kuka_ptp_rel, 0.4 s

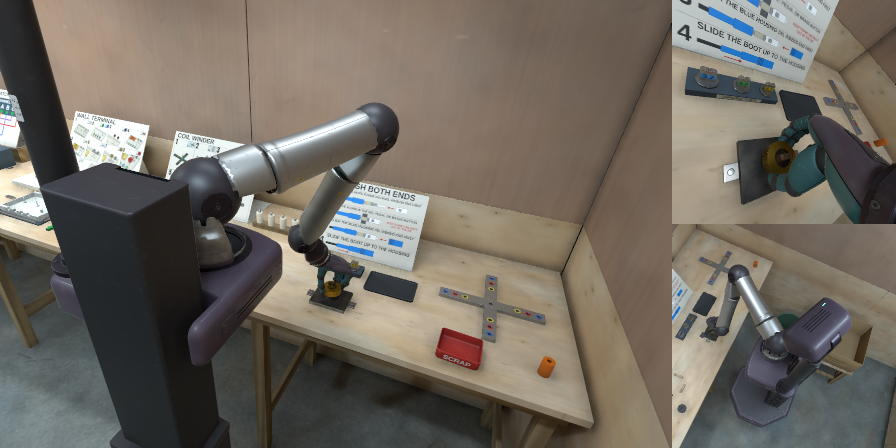R joints 34 79 26 112 31 -54 -28, 462 -91 50, 0 1 -100, 79 -61 -1, 46, tips 15 15 125, 24 76 125, 5 75 125, -10 42 56, -22 41 51. Torso joints 906. Base. Camera -402 -387 786, 82 28 -50, 36 -93 7

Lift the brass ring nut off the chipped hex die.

PTP_REL {A1 15.58, A2 0.30, A3 2.79, A4 -5.64, A5 -48.19, A6 29.73, A7 -11.01}
GRIP(30.9)
SET_middle({middle_x 0.4, middle_y 1.0, middle_z -0.1})
